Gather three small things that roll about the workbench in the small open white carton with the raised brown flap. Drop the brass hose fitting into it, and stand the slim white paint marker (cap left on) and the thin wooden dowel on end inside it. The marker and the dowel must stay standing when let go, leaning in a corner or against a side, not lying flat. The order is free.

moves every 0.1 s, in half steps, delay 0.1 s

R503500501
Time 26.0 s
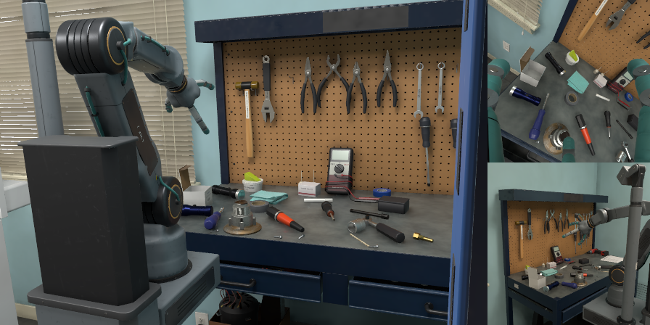C512 R464534598520551583597500477142t500418647i571541647m429541647e433493470

hold
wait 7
R506502500498502501500t500501500i499500500m501500500
R539518497492514501500t500512500i490494500m510494500
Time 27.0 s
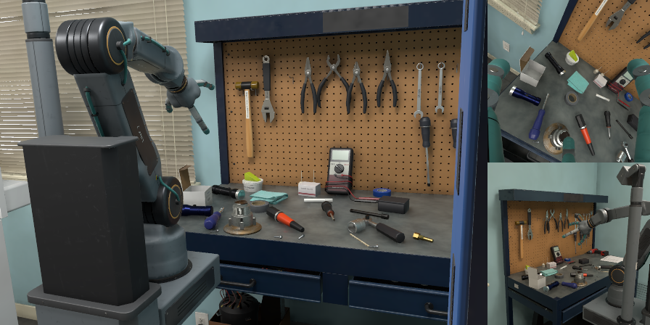C512 R464534598520551583597500477142t500418647i571541647m429541647e433493470

R575536491485526501500
R606550487479536501500t500510499i491495499m509495499
R619554483477540499500t500507499i491495499m509495499
R626556478475542500500t500506500i490495500m510495500
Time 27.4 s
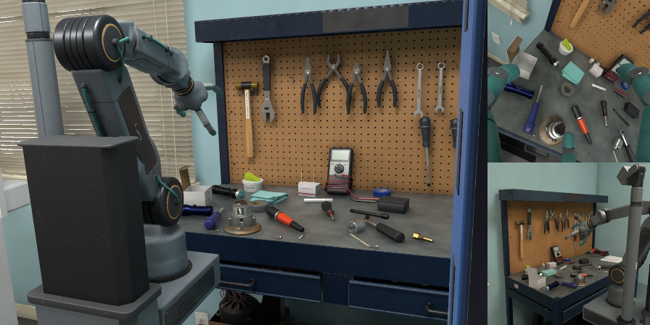C512 R473539597528556578594498467123t500430647i560535647m440535647e431491475

R628554473475542502500t500506500i490494500m510494500
R629554471475542502500t500506500i489494500m511494500
R629554469476542504500t500507500i490494500m510494500
R630554466476542504500t500508500i490494500m510494500
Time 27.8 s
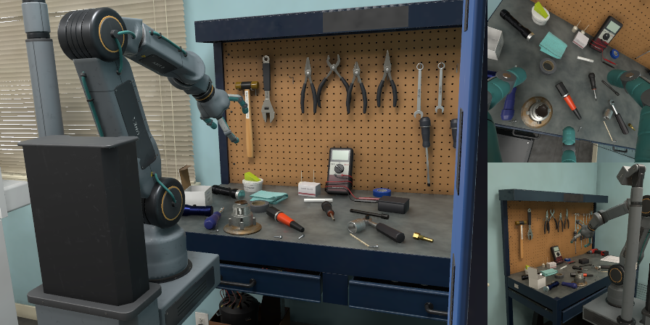C512 R493548593543566561585494448100t500438646i549528647m451528647e429486488

R629554465476540504500t500508500i490494496m510494496
R629554463477540506500t500509500i490494492m510494492
R627554463479538505500t500509500i488493487m512493487
R627554463480536505500t500510498i491495490m509495490
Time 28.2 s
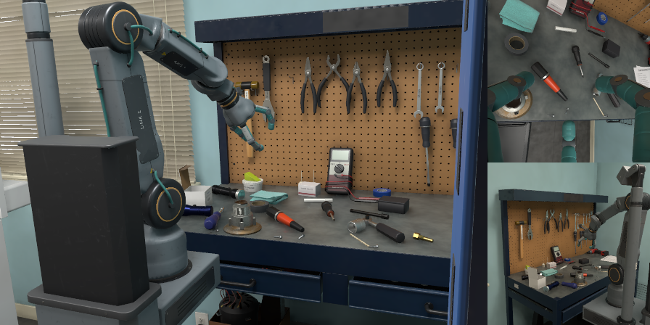C512 R513557587552574542572488432073t500448646i536521643m464521643e435482503

R626556461480536505500t500512492i496498494m504498494
R626556461482534504500t500512490i498499498m502499498
R626556461484534503500t500511491i500500499m500500499
R626556459486532503500t500509498i492495496m508495496
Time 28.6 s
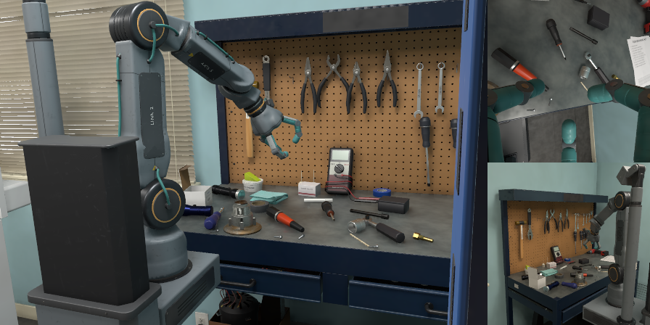C512 R533566581555580524558483421051t500463640i527516633m473516633e447481518

R626558459486530503500t500497503i499499500m501499500
R624558460488530502500t500499500
R624558460490528501500t500502496i499500500m501500500
R624560460491528499500t500510494i491495495m509495495
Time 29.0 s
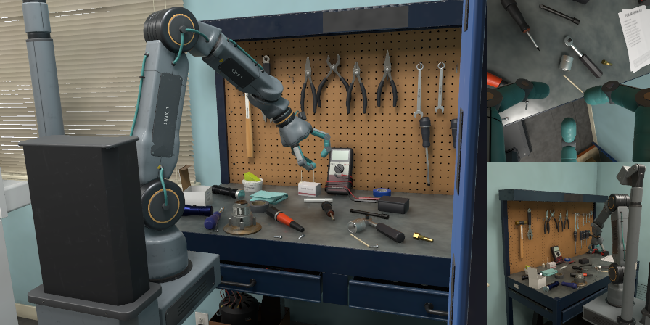C512 R552575574556582508545478413044t500466638i525514632m476514632e463484529

R621562459491526499500t500502497i501501500m499501500
R621564459493524498500i504502502m496502502
R619566458493524498500t500497499
R617570458495524497500
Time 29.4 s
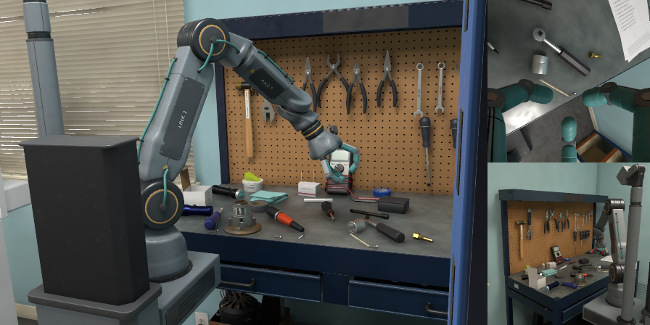C512 R572585567556583496532474409039t500471633i523514631m477514631e480490536

R614574457497522497500
R610576458497520497500
R609578459498520494500
R601580462498518494500
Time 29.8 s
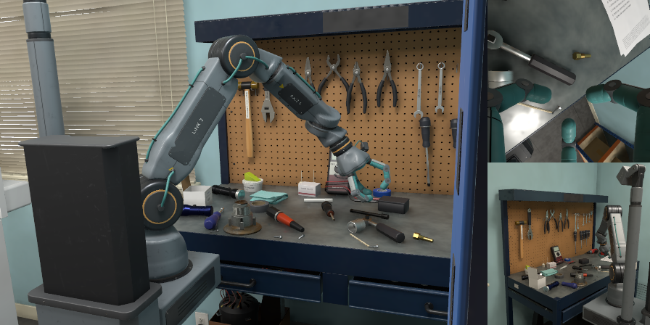C512 R590597560555583487520472406044t500470632i526515633m474515633e497500540

R593578464499516496500
R578570467499514496500
R562558472499512496500
R540538482
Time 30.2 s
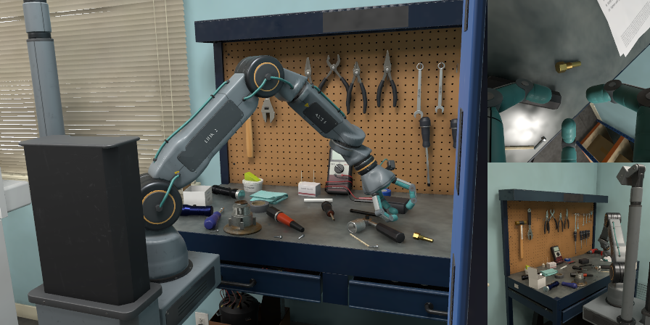C512 R605609554555582481511471405044t500470632i526515633m474515633e511513542

R522520490
hold
hold
hold
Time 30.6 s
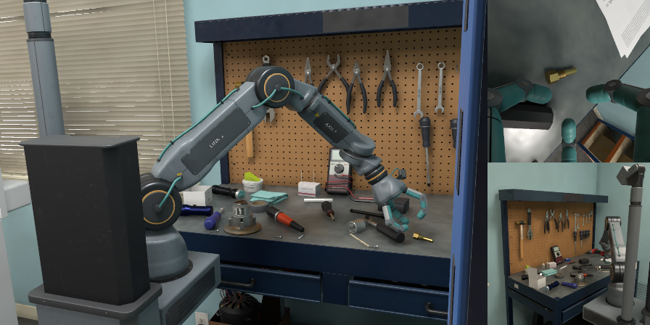C512 R611614552555581479507470405044t500470632i526515633m474515633e516518542

hold
hold
hold
R498496501
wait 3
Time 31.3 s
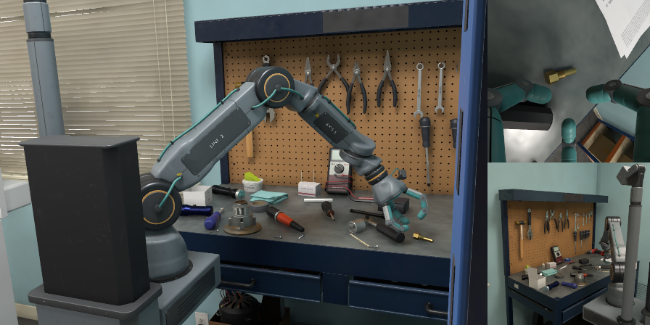C512 R611614552555581479507470405044t500470632i526515633m474515633e516518542

R527500504500498500500
R553506507500494500500
R561518507
R551528506500494500500
R530530502
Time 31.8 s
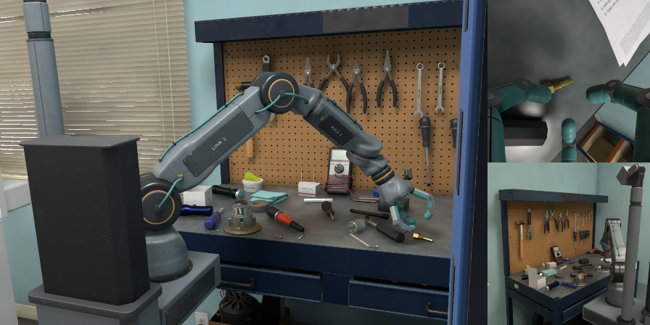C512 R617616552555581480509470405044t500470632i526515633m474515633e520522542

R517528501
R508524499
R504518501
R500512500
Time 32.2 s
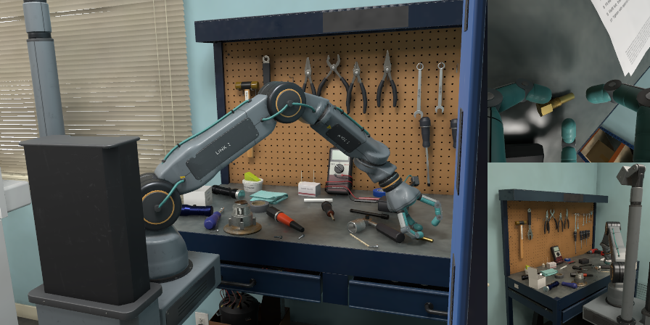C512 R621620553555581481511470405044t500470632i526515633m474515633e523528543

hold
hold
hold
hold
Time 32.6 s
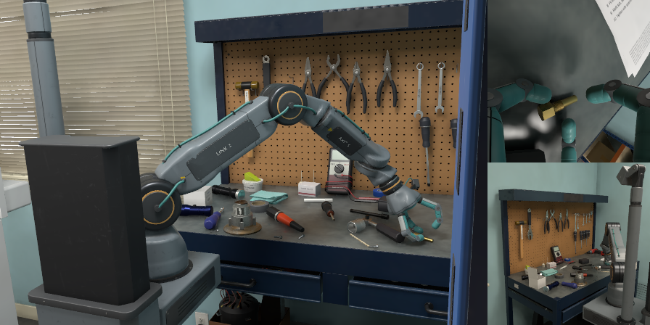C512 R621622553556581481511470405044t500470632i526515633m474515633e524529543

R500500500
R500504500
R500506500
R497508499
R497510499
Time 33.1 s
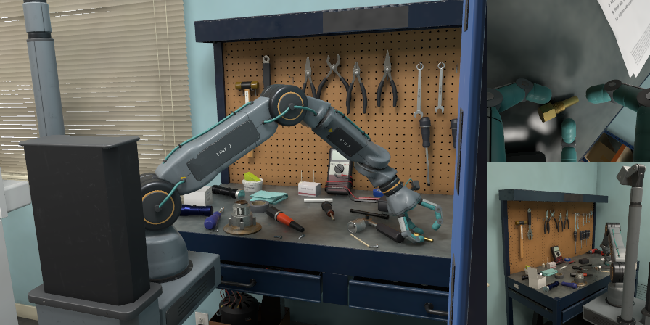C512 R621623553556581481511470405044t500470632i526515633m474515633e524529543

R497510499
R500510500
R500510500
R500498500t500499501
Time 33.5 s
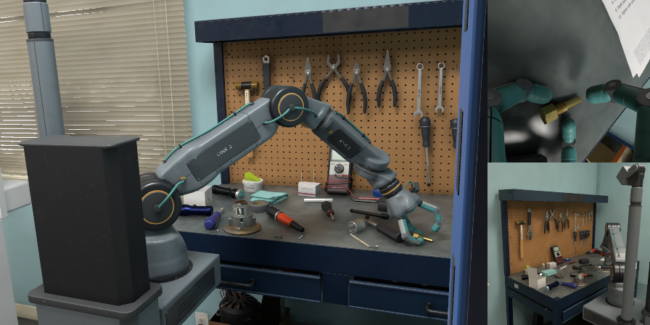C512 R621625553556581481511470405043t500471632i526515633m474515633e524530543

hold
Rt500498501m499500500
hold
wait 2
R498500501t500508500i491495500m510495500
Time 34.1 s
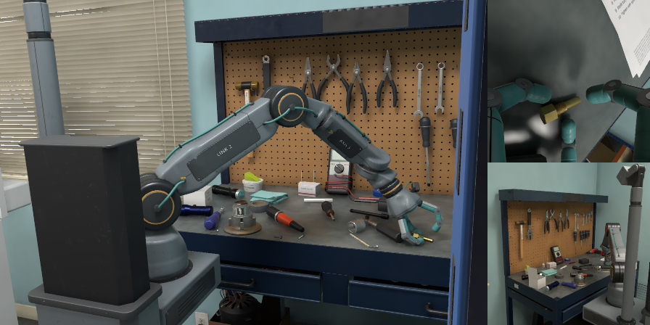C512 R621624553556581481511470405044t500470633i526515633m474515633e524530543

R498502501t500510500i489494500m511494500
Rt500513500i489494500m511494500
R500502500t500510500i489494499m511493499
R499502498t500508500i495497500m505497500
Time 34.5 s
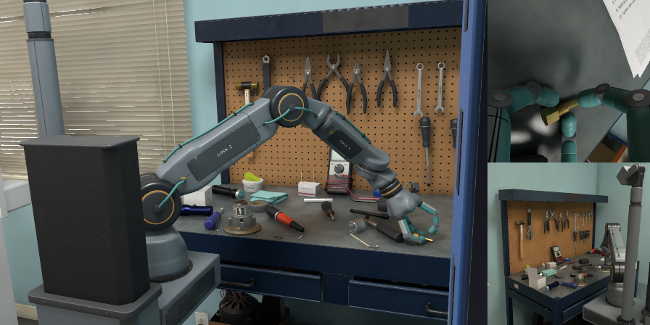C512 R621625553556581481511470405021t500481633i516509633m484509633e525530543

R499502498t500507500i495497500m505497500
R497502499t500498499i498498499m502499499
R498502501t500499498i495497497m505497497
R498502501t500501497i494496495m507495495
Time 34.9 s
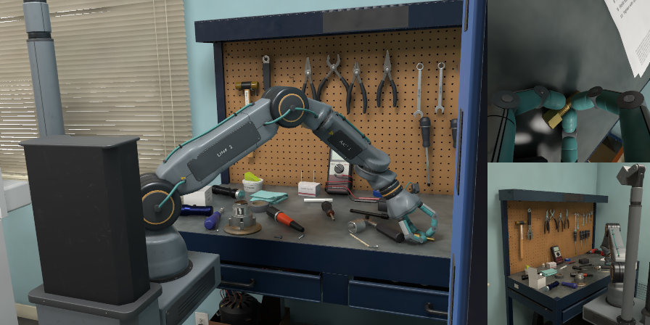C512 R621625553556581481511470405010t500486632i510506633m489507633e525530543

Ri495497496m505496496
Rt500504499i495498498m505496497
Rt500504498m505496496
R500496500i497498499m505495496
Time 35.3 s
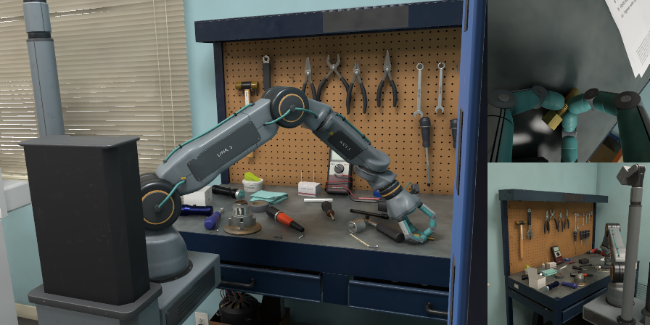C512 R621625553556581481511470405006t500486632i507504629m491506632e525530543

R500488500
R500476500i498498500
R500460500
R497446499t500502499i501500502m503496497
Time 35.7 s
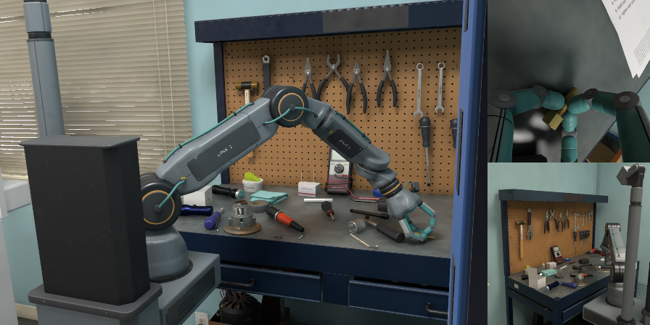C512 R621624553556581481511470405005t500486632i506503630m491506632e524530543

R497434499i501500501m503495497
R497440499t500503498
R498458501
hold
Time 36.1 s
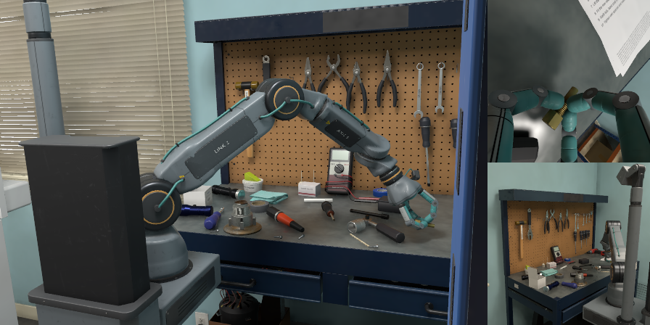C512 R621615553556581481511470405006t500485632i507503631m491506632e522525542

hold
hold
hold
hold
R477478518503488501500
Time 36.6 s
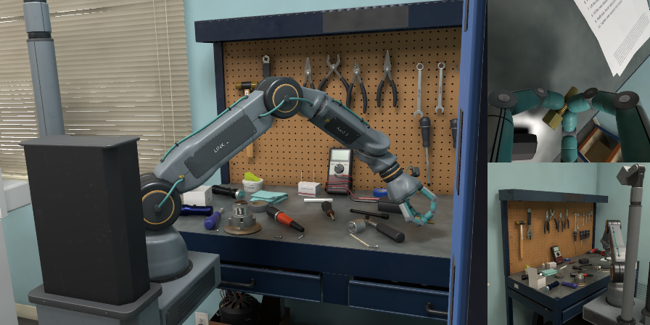C512 R621613553556581481511470405006t500485632i507503631m491506632e521524542

R452458538504476505500
R426438557504462507500
R409432569503456509500m503494496
R400432574503452508500t500504498i499500500
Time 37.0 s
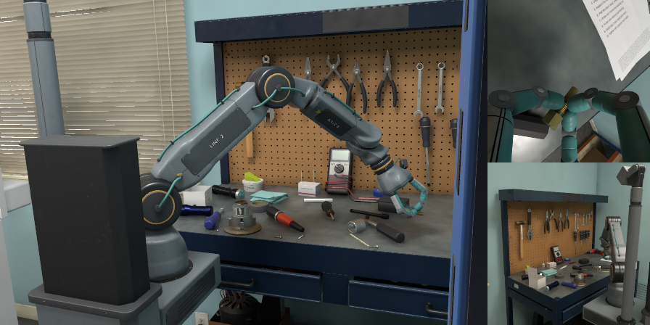C512 R614607559556582490524472407006t500485632i507503631m491506632e516518542

R395434576504450507500t500505497i499499499m504493495
R390440575504448505500i498499499
R386446575503448503500
R382452576501448502500m505493495
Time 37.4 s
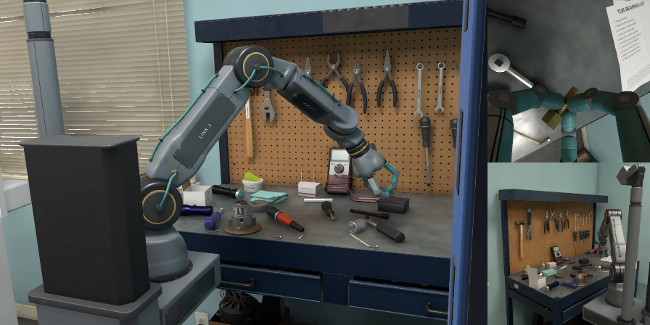C512 R597597572554584506549474417006t500485632i507503630m491505632e504505541

R382456576500448500500i499499500
R380462577500448500500
R378468575500450500500
R377472573499450498500
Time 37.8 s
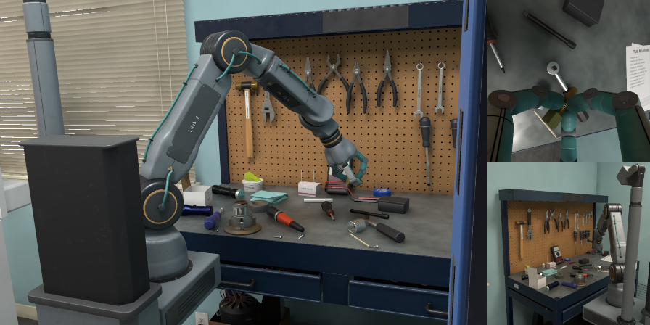C512 R579590584550584521570474434005t500485632i506502631m491505632e491496540

R375476574497448499500
R375478574497448497500
R375480574497448497500
R375482574499448496500
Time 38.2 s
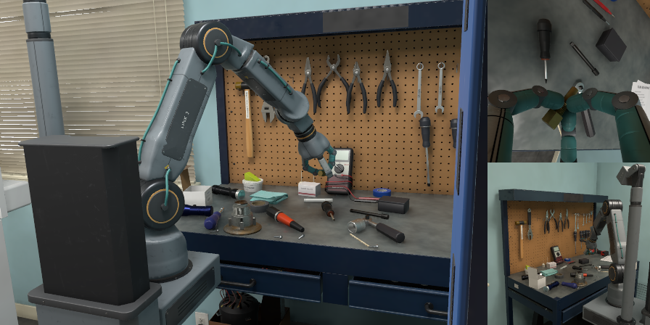C512 R559587596545583532585472456005t500485632i506502631m491505633e479491539

R375484572499448496500
R376486572499448496500
R376486572499448496500
R379488573499448498500
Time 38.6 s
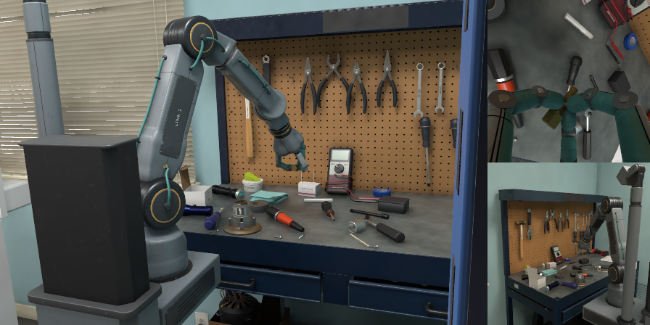C512 R539584608536583543593469481005t500485632i506502631m491505633e470487538

R379488573501446497500
R379488573501446497500
R378490571504446499500i500499500
R378492571504448499500
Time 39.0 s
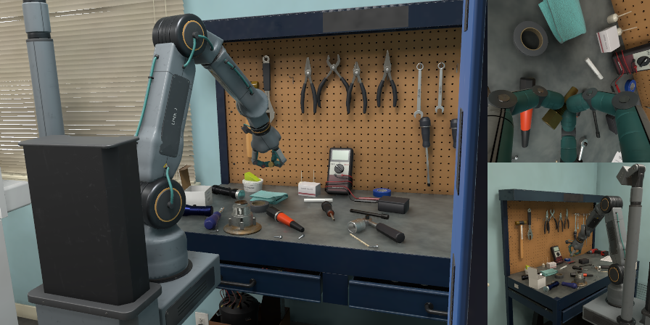C512 R520583620525582551594467508005t500485632i506502631m491505633e464486538

R378496571504448501500
R378498571504448501500
R380502570505448503500
R380506568506448504500
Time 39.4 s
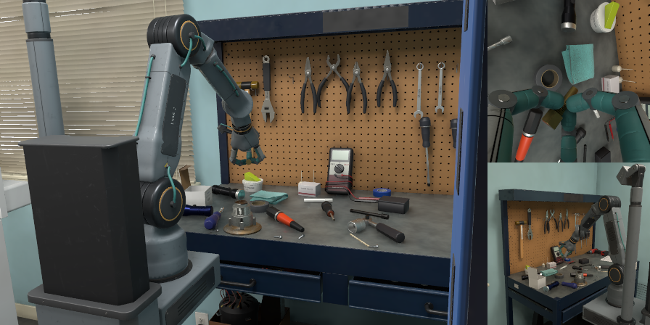C512 R500582631510581558588465533005t500485632i507502631m491505632e461486540

R378510569506448506500
R378518569507448508500
R376522570510448509500
R378528569511450513500
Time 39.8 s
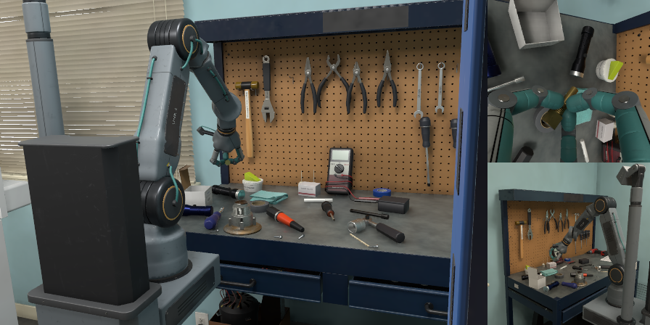C512 R481584642491580560576466555005t500485632i507502631m491505632e459487546

R381532566511452513500
R393534559509456514500
R409532550509464514500
R439522533508476510500
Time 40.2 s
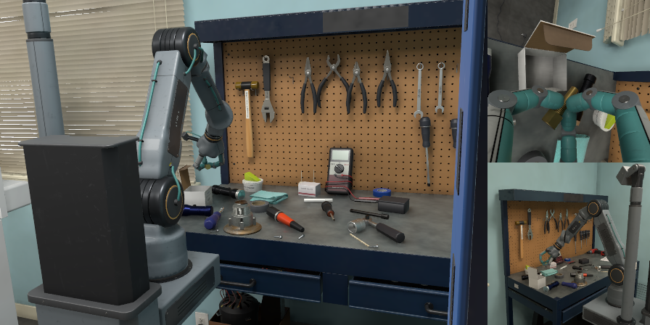C512 R462590652471576559562468571005t500485632i507502631m491505632e459492556

hold
Rt500504497i501500501m504494496
Ri502501501m503495496
hold
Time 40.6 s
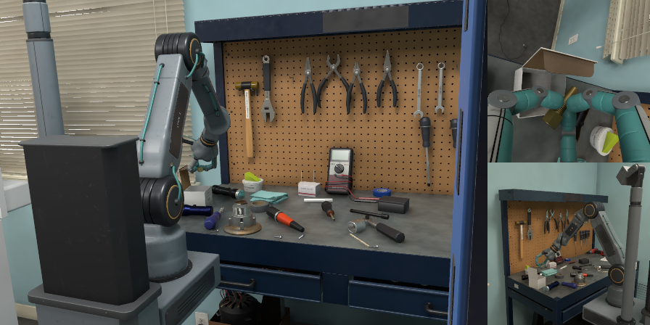C512 R456592655465573558557468575006t500485632i507502631m491505633e460494562

hold
Rt500503498m502496498
Rt500502498m501497498
R501498497
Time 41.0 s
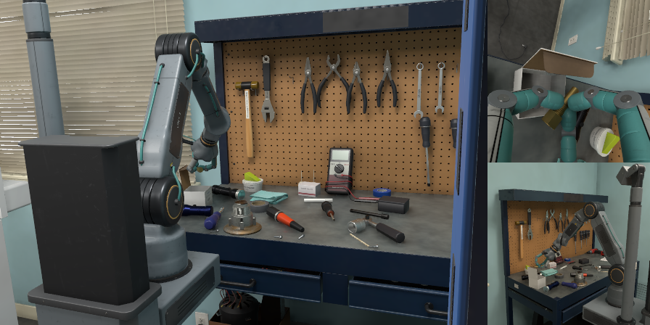C512 R456592655464573558557468575007t500485632i508503631m491505632e460495562

Rt500502499i499501500
Ri499501499
Ri498500499
Rt500503498i497499498m503497497
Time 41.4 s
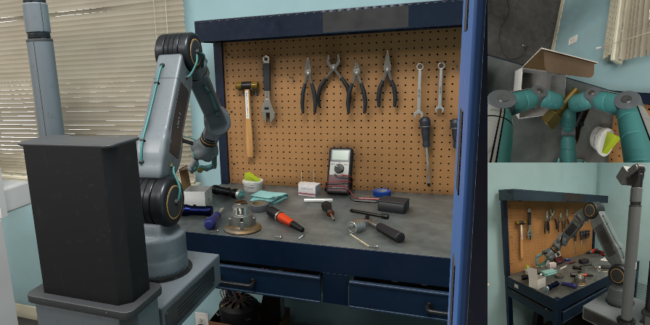C512 R456592655464573558557468575007t500485632i508504631m490505632e460495562

Rt500502499i499500500m502497499
Rm502497498
Ri499500500
R501512497t500503498i499499499m503496497
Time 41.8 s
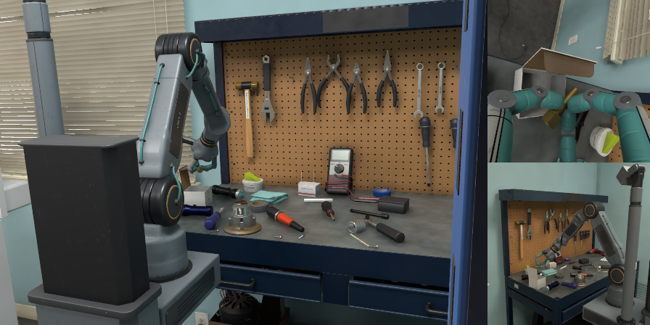C512 R456592655464573558557468575006t500485632i507504631m490505633e460495562

R499536498504500499500t500504498i498498499m504496497
R499552498
R499556498
R499548498
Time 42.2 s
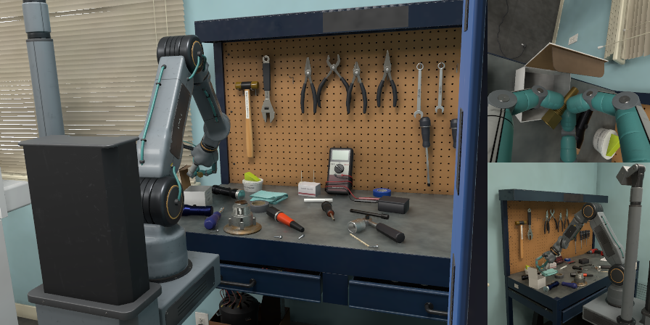C512 R456597655465572559557467575005t500485632i506503630m491505633e461496564

R501538497
R501530497
R502524499
R500518500
